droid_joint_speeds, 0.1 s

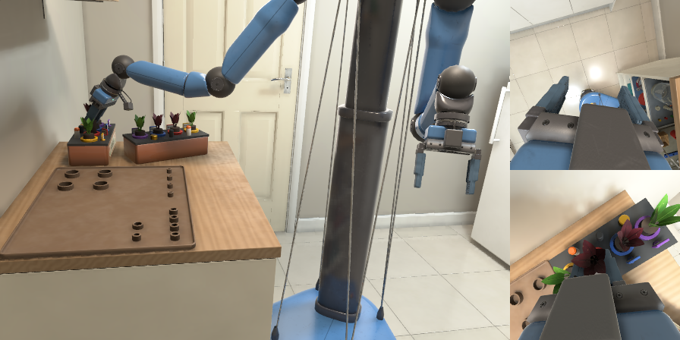R joints 74 30 72 -2 -67 3, 257 -847 134, 13 -55 -83, -97 -23 0, 32. L joints 10 -10 136 0 -104 0, 410 273 177, 37 7 -93, 17 -99 -1, 94. Torso joints 787. Base. Camera 1378 248 495, -87 -37 -33, -41 91 5

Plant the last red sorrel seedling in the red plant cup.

[0.00, -0.03, -0.13, 0.00, 0.16, 0.01, 0.67, 0.01, 0.00, 0.00, 0.00, 0.00, -0.01, 0.00, 0.000, 0.000, 0.000, 0.00]
